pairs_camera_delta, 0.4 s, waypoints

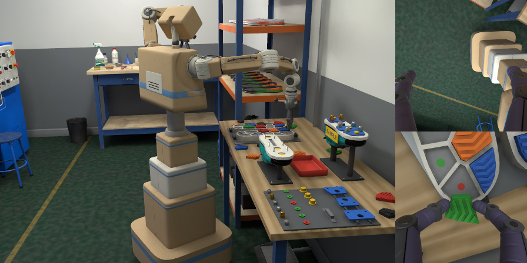R 486 -37 1979, 3 95 31, 39 -29 87, 31, tips 0 -24 146, 0 24 146. L -83 -488 2455, 2 95 30, 53 24 -82, 126, tips 0 75 146, 0 -74 147. Base. Camera 649, -2 -95 -30

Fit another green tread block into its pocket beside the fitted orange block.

R: position x=+0 y=+0 z=+0 rotation rx=-0.1 ry=+0.0 rz=+0.0 grip=-15 thumb thumb_x=+0 thumb_y=+9 thumb_z=-2 index index_x=+0 index_y=-13 index_z=-4 | L: position x=+0 y=+0 z=+0 rotation rx=+0.0 ry=+0.0 rz=-0.1 | base forward=-5 left=+9 turn_left=-2.8
